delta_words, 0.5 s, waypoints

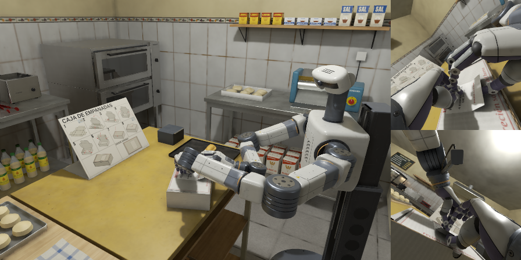R 26 575 989, -87 47 18, -45 -88 10, 48, tips 15 13 123, 21 76 126, 4 76 126, -12 77 121, -27 79 109. L -27 601 1004, -6 94 34, 14 35 -93, 0, tips 14 -51 118, 24 -48 125, 3 -51 124, -12 -51 122, -27 -53 110. Base. Camera 1568, 0 38 93, 100 -1 0

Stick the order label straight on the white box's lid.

R right 10 down 3 near 2 tipaway 0 open 3t498496501i500500500m500500500r500500500l500500500 L left 1 down 6 near 1 tipaway 0t497506501i502496501m500499501l500499500 B500500500
